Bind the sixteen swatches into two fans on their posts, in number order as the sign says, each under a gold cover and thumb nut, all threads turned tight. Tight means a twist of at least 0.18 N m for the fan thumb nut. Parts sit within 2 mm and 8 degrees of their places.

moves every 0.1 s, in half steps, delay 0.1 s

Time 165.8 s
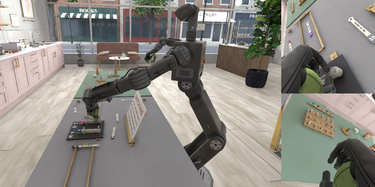C518 R526575690500600500402500520008t518530607i518563608m506543574r490541566l479539560e625537694 L440636507501600500514500401001t518466606i518443608m506456567r490459560l478460554e504557462

L502502500i500501500
Lt500501500i500499500
Lt500504501i499496500
Lt500505501i499495500
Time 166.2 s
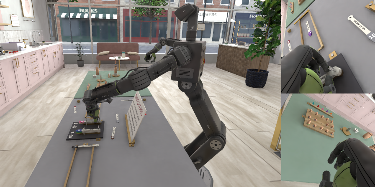C518 R526575690500600500402500520008t518530607i518563608m506543574r490541566l479539560e625537694 L440637507500600500514500401002t517467606i519443608m506456567r490459560l478460554e504557462

Lt500502500i499495500m500500503r500500502l500500502
Lm500500505l501501503
Lm500500505r500500502
Lm500500504r500500502l501501503
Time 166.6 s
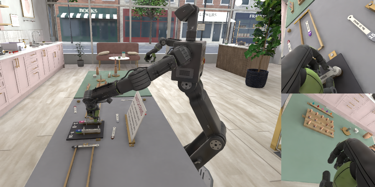C518 R526575690500600500402500520008t518530607i518563608m506543574r490541566l479539560e625537694 L440637507500600500514500401008t517470607i518437608m506457570r490459562l479461557e504557462

Lr500500502l500500502
Lm500500502r500500502
Lr500500502l500500501
hold
L502496500t499506500i499494500r500501501
L502490500t498517504i497483503r500501501
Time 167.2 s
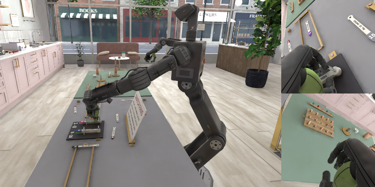C518 R526575690500600500402500520008t518530607i518563608m506543574r490541566l479539560e625537694 L440637507500600500514500401008t517470607i518436608m506457574r490459565l479461559e504557462

L502480500t497519511i498479512
L502464500t497516511
L502452498t498508507i500493506
L502446500t498503502
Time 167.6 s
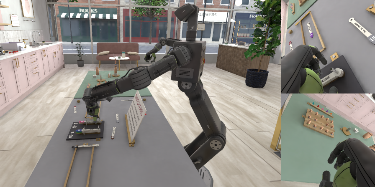C518 R526575690500600500402500520008t518530607i518563608m506543574r490541566l479539560e625537694 L440632507500600500514500401041t514491618i515414619m506457574r490460566l479461559e505554460

L502448500t499501500
L502460500t502500500
L500474498
hold
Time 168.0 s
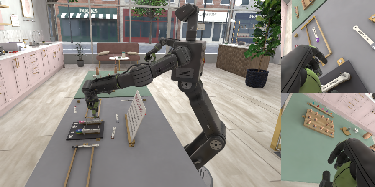C518 R526575690500600500402500520008t518530607i518563608m506543574r490541566l479539560e625537694 L440622507500600500514500401042t514493619i515413620m506457574r490460566l479461559e507551458

L502494500
hold
hold
B500500499
B499501492
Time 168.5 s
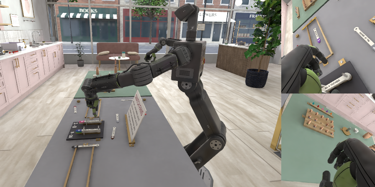C518 R526575690500600500402500520008t518530607i518563608m506543574r490541566l479539560e625537694 L440621507500600500514500401042t515493619i515413620m506457574r490460566l479461559e507551458

B498502479
B496504464
B495506451
B494507441
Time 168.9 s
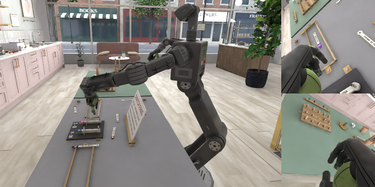C518 R539576694500600500404500529008t518530607i518563608m506543574r490541566l479539560e638537688 L436621520500600500504500400042t515493619i515413620m506457574r490460566l479461559e498551465

B493507433
B492508427
B492509425
B493508428
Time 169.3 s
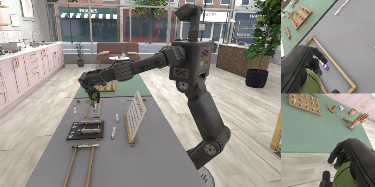C518 R569575697499600500413500549008t518530607i518563608m506543574r490541566l479539560e664537670 L432621549500600500483500401042t515493619i515413620m506457574r490460566l479461559e480551482

B494507434
B494507442
B495506453
B496504466
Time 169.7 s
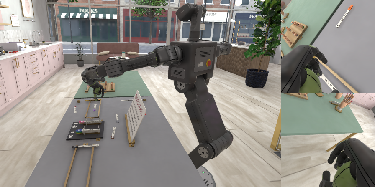C518 R593576695499600500422500563008t518530607i518563608m506543574r490541566l479539560e683537652 L432621573500600500466500406042t515493619i515413620m506457574r490460566l479461559e469551499

B498502481
hold
hold
hold
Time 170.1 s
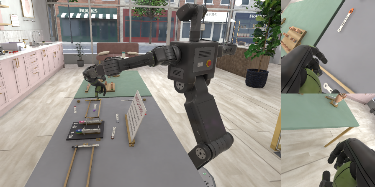C518 R598575694499600500425500566008t518530607i518563608m506543574r490541566l479539560e686537648 L433621578500600500463500407042t515493619i515413620m506457574r490460566l479461559e467551502

hold
L502498498
hold
hold
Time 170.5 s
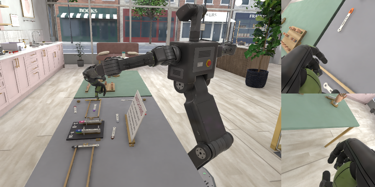C518 R598575693500600500425500566008t518530607i518563608m506543574r490541566l479539560e686537648 L433621577500600500463500407042t515493619i515413620m506457574r490460566l479461559e467551502

hold
L496502502500494500500
L488506508500488500500
L475514513500480500500
L463520519500470500500
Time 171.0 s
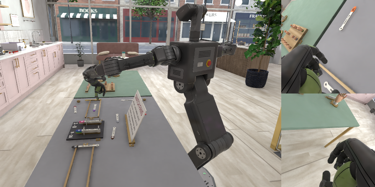C518 R598575694500600500425500566008t518530607i518563608m506543574r490541566l479539560e686537648 L431623579500600500469500405042t515493619i515413620m506457574r490460566l479461559e467552504

L453526524500462500500
L449530528500458502500
L451528526500460502500
L459524523500464502500
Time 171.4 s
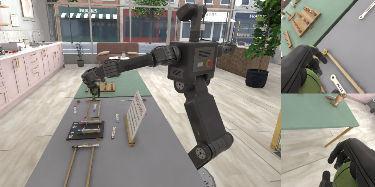C518 R598575694500600500425500566008t518530607i518563608m506543574r490541566l479539560e686537648 L421629584501600499496499400042t515493619i515413620m506457574r490460566l479461559e466556511

L471516517502474502500
L482508509502484502500
L492502504
L498500500
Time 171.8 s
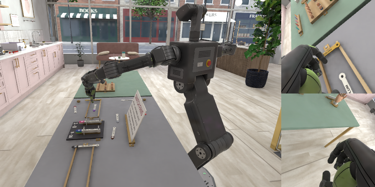C518 R598575694500600500425500566008t518530607i518563608m506543574r490541566l479539560e686537648 L415632588500600500513500401042t515493619i515413620m506457574r490460566l479461559e466558514

hold
L502498498500500500500
L502498496
L507498486
L513500472
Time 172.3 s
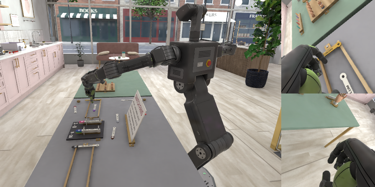C518 R598575694500600500425500566008t518530607i518563608m506543574r490541566l479539560e686537648 L415633587500600500513500401042t515493619i515413620m506457574r490460566l479461559e466558513

L520502457500498500500
L524504447
L524506447
L520510453
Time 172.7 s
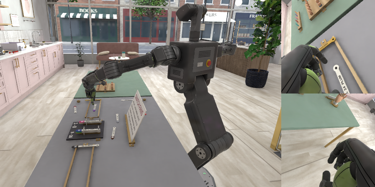C518 R598575693500600500425500566008t518530607i518563608m506543574r490541566l479539560e686537648 L419634578500600500514500401042t515493619i515413620m506457574r490460566l479461559e468555503

L513518470e505492482
L507524486
L502520498
L502514500
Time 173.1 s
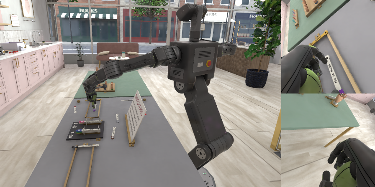C518 R598575694500600500425500566008t518530607i518563608m506543574r490541566l479539560e686537648 L421638573500600500514500401042t515493619i515413620m506457574r490460566l479461559e468555501

L500506498
L500502496
L494502496
L490502496t499501500
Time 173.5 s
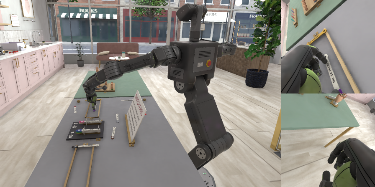C518 R598575694499600500425500566008t518530607i518563608m506543574r490541566l479539560e686537648 L421639573500600500514500401042t516492619i515413620m506457574r490460566l479461559e468556502

L492502498
L496500498
L500494498500500500500
L502486498
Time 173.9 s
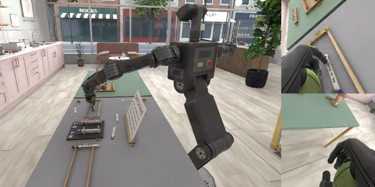C518 R598575694500600500425500566008t518530607i518563608m506543574r490541566l479539560e686537648 L419639572500600500514500401043t515493619i515413620m506457574r490460566l479461559e468556502

L502482498
L502482498
hold
hold
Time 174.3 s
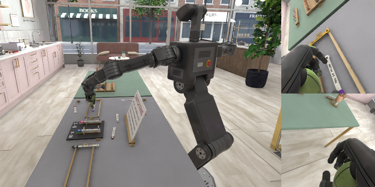C518 R598575693500600500425500566008t518530607i518563608m506543574r490541566l479539560e686537648 L419636572500600500514500401043t515493619i515413620m506457574r490460566l479461559e468555501

hold
L500490500t501497497i500505493
L500480500t502488488i501512488
L500468500500496500500i501511490
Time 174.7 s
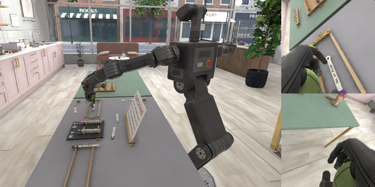C518 R598575694500600500425500566008t518530607i518563608m506543574r490541566l479539560e686537648 L419635572500600500514500401034t516488614i516421613m506457574r490460566l479461559e468554501

L502462502500490500500t501491492i501509495
L498466508500480500500t500493498i501510499
L496476512500468500500t501489499i501505499
L493490518500456500500i501505500
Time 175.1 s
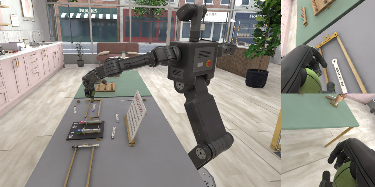C518 R598575693500600500425500566008t518530607i518563608m506543574r490541566l479539560e686537648 L418628574500600500528500404016t517476607i517433608m506457574r490460566l479461559e468550498

L491502520500450500500i501504500
L491508522500448500500t500503499i501506498m500500499r500500499
L491510522500446500500t500505500i500502500m500499500r500500501
L491510522500448502500t500499500r500500501
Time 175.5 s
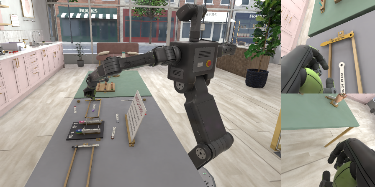C518 R598575694500600500425500566008t518530607i518563608m506543574r490541566l479539560e686537648 L416630579501600499561499421011t517474606i518438607m506457574r490460566l479461559e467550501

L491508520500450502500m500500501
L491506516502458502500i500501500
L496504510502470500500t501492497i502509496m500500498r500500498l500500499
L498502506500482500500t500499500i500499500m499500500r500500499l501500500
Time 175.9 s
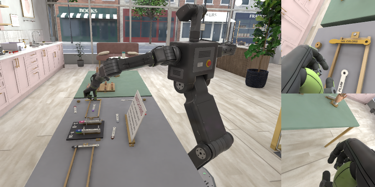C518 R598575694500600500425500566008t518530607i518563608m506543574r490541566l479539560e686537648 L415632582500600500582500443005t518469605i519440607m507456574r490460566l478461559e466553505

Li499497501
Lm500500501l500500501
hold
hold
L504504502t500503500i500497500
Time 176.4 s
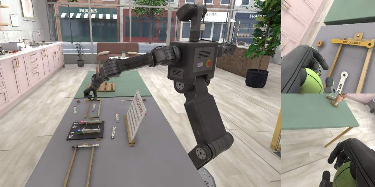C518 R598575694500600500425500566008t518530607i518563608m506543574r490541566l479539560e686537648 L414632583500600499584500445007t517469606i518437608m506456574r490460566l478461560e466553506

L506512504
L512524510
L514532513
L512534510
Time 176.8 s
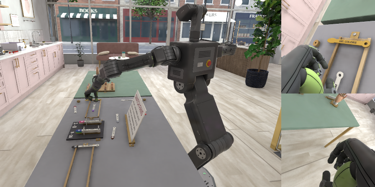C518 R598575694500600500425500566008t518530607i518563608m506543574r490541566l479539560e686537648 L416637585500600499584499445012t517472606i518434608m506456574r490460566l478461560e466556508

L508532508
L506526504
L502518500
L500510498
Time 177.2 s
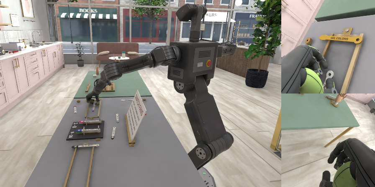C518 R598575694500600500425500566008t518530607i518563608m506543574r490541566l479539560e686537648 L417643586500600499584499445012t517472606i518434608m506456574r490460566l478461560e466559511

L500506498
hold
Li499500501
Lt500496501i500504501
hold
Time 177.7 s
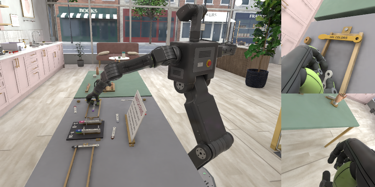C518 R598575694499600500425500566008t518530607i518563608m506543574r490541566l479539560e686537648 L417644586500600500584500445011t517472606i518435607m506456574r490460566l478461560e466560511

Lt500496500i500504501
L502504496t500497500i500504501
Li500505500
Lt500502500i500501500
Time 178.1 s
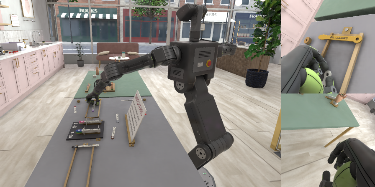C518 R598576694500600500425500566008t518530607i518563608m506543574r490541566l479539560e686537648 L417643586500600500584500445005t517468607i518439608m506456574r490460566l478461560e466559511

Lt500499499i500502499m500500498r500500498l501500498
Lm500500497r500500497
Lt500497499i500503500m500500497r500500497l501500497
Lm500500497r500500497
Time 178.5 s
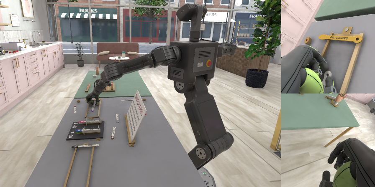C518 R598576694500600500425500566008t518530607i518563608m506543574r490541566l479539560e686537648 L417644586500600500584500445005t517468606i518439607m506456572r490460563l479461558e466560511

hold
Lm500500497r500499498l500499498
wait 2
L502502496
L502500496
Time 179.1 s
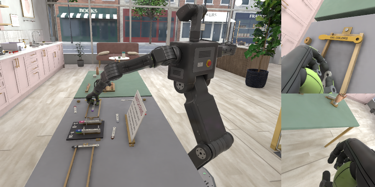C518 R598575694500600500425500566008t518530607i518563608m506543574r490541566l479539560e686537648 L417643586500600500584500445005t517468607i518440608m506456568r490459560l479460555e466559511

hold
L502500496
hold
hold
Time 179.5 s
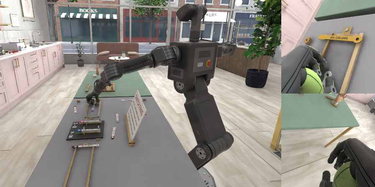C518 R598575694500600500425500566008t518530607i518563608m506543574r490541566l479539560e686537648 L417643586500600500584500445005t517468607i518440608m506456568r490459560l479460555e466559511

L502500496500502500500
L502498496
L502496496
L502492496
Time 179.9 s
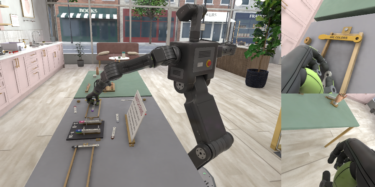C518 R598575694500600500425500566008t518530607i518563608m506543574r490541566l479539560e686537648 L417643586500600500583500445005t517468607i518440608m506456568r490459560l479460555e467559510

L502486496
L504480498500502500500
L506478500500506500500
L510480500500508500500
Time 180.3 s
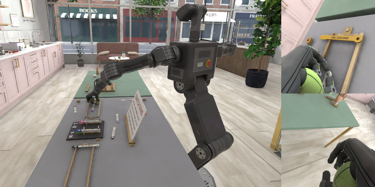C518 R598575694500600500425500566008t518530607i518563608m506543574r490541566l479539560e686537648 L418641585500600499583500444005t517468607i518440609m506456568r490459560l479460555e466557509

L518486499500516500500t501497499i501504498r500499499
L524490499500526500500
L530494499502530500500
L532496497500532500500
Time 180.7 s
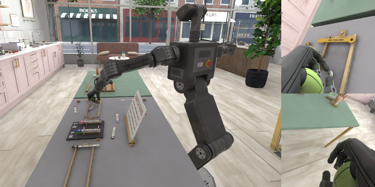C518 R598575694500600500425500566008t518530607i518563608m506543574r490541566l479539560e686537648 L422638586500600500574500432004t518468607i518441608m506456568r490458560l479460555e467555505

L532498495500532500500
L530498495500532500500
L532500491500532498500
L532498491500534498500
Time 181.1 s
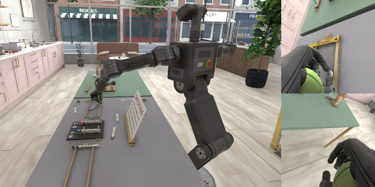C518 R598575694500600500425500566008t518530607i518563608m506543574r490541566l479539560e686537648 L428638585500600499556500417004t518468607i518441608m506456568r490458560l479460555e467553502

L528500489500530500500
L524502489500528500500
L518506491500520500500
L510508494500512500500
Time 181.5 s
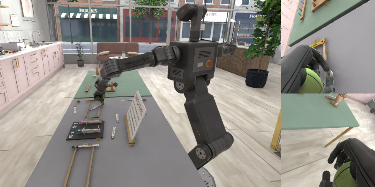C518 R598575694500600500425500566008t518530607i518563608m506543574r490541566l479539560e686537648 L434639583500600500537500407004t518468607i518441608m506456568r490458560l479460555e468552500

L506508496
L504506498i500503499
Lt500499500i500501500
Lt500501500i500499500
